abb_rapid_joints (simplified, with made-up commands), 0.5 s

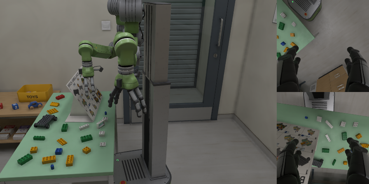R joints -46 -29 59 78 127 138 83, 315 42 968, 0 0 -100, 0 100 0, 126, tips 18 -74 147, 18 74 147, -18 74 147, -18 -74 147. L joints 75 -27 84 61 73 -162 -51, 179 554 1082, 0 1 -100, -65 76 1, 126, tips 18 74 147, 18 -74 147, -18 -74 147, -18 74 147. Torso joints 847. Base. Camera 327 1370 1507, -21 -89 -40, -97 23 0
T_ROB_R: MoveAbsJ [-45.9,-28.8,59.2,77.6,127.3,138.3,83.2], v10, fine, tool0;
T_ROB_R: g_MoveTo 126.1;
T_ROB_R: Set_thumb [18.4,-73.8,146.7];
T_ROB_R: Set_index [18.4,73.6,146.7];
T_ROB_R: Set_middle [-18.4,73.6,146.7];
T_ROB_R: Set_ring [-18.4,-73.7,146.7];
T_ROB_L: MoveAbsJ [74.6,-27.1,83.8,61.2,72.6,-162.3,-51.2], v10, fine, tool0;
T_ROB_L: g_MoveTo 126.1;
T_ROB_L: Set_thumb [18.4,74.0,146.6];
T_ROB_L: Set_index [18.4,-74.1,146.5];
T_ROB_L: Set_middle [-18.4,-74.1,146.5];
T_ROB_L: Set_ring [-18.4,74.1,146.5];
Set_torso [847.5];
Set_base [0.0,0.0,0.0];

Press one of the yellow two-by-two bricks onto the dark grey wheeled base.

T_ROB_R: MoveAbsJ [-45.9,-29.6,59.5,78.3,127.2,138.4,83.2], v400, fine, tool0;
T_ROB_L: MoveAbsJ [75.0,-28.1,84.5,61.6,72.9,-162.5,-51.2], v400, fine, tool0;
Set_base [76.1,109.0,14.5];
